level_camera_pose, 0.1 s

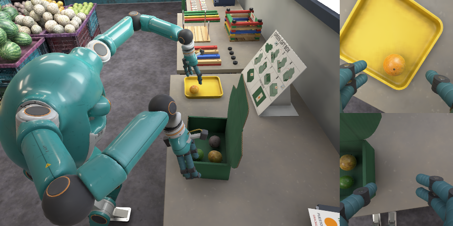R 52 609 499, 37 93 -4, -13 1 -99, 59, tips 0 -39 145, 12 38 147, -12 38 146. L 103 685 1141, 21 98 7, 46 -4 -89, 89, tips 0 54 145, 12 -52 147, -12 -53 147. Base. Camera 790, -2 63 78, 100 4 0
R513652375537593496487501401059t500500500i500500500m500500500 L526671535521598507546496411089t500500500i500500500m500500500 B500500500

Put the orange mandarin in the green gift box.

Ri500500501 L526675535521598507546496411082t500494500i500505500m500505500
